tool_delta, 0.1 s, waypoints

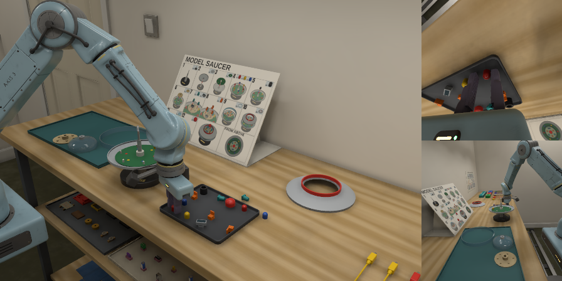R -98 531 809, 0 100 0, -53 0 85, 24. Base. Camera 552, 0 41 91, 100 0 0

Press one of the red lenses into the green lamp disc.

R500499502500500499500 B500499500
